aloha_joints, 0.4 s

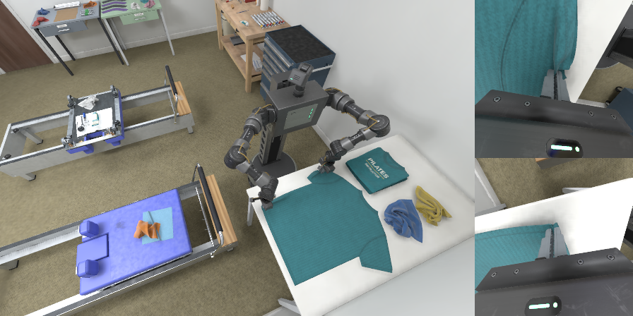R joints 104 48 -122 96 -68 7 45, 522 -406 843, 0 0 -100, -100 -2 0, 4. L joints 105 8 -125 116 -54 0 -75, 425 97 817, 0 0 -100, -100 -2 0, 3. Torso joints 676. Base. Camera 881 -690 2081, -52 17 -84, 34 94 -2
[1.826, 0.139, -2.190, 2.025, -0.938, -0.007, -1.317, 0.03, 1.817, 0.842, -2.129, 1.675, -1.188, 0.122, 0.786, 0.04, 0.676, 0.000, 0.000, 0.000]

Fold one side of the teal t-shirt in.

[1.879, 0.132, -2.146, 2.159, -0.969, -0.025, -1.190, 0.00, 1.820, 0.884, -2.124, 1.757, -1.195, 0.088, 0.820, 0.06, 0.676, 0.000, 0.000, 0.000]
